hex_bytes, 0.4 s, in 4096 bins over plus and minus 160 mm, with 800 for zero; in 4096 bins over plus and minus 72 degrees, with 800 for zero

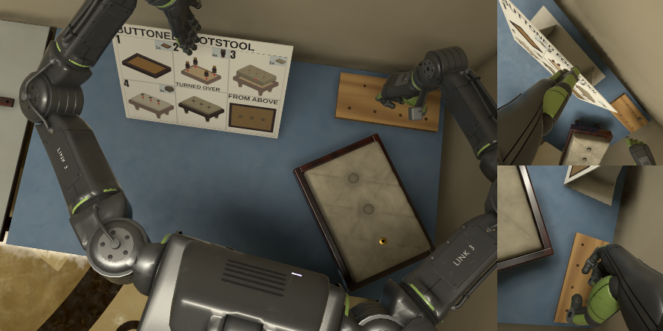R 369 1057 325, 42 87 -26, -77 49 40, 22, tips 16 21 106, 17 73 107, 6 44 74, -10 40 66, -21 39 60. L -48 845 440, 88 46 -15, 44 -89 -13, 30, tips 55 -104 75, 27 -144 97, 4 -154 102, -18 -145 98, -40 -123 85. Base. Camera 1236, 0 98 18, 100 0 0

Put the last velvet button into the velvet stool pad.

7178318CF7B486D9B5C43800800800800800800800800800800800800800800800800800800800800800B02800800800800800800800800800800800800800800800800800800
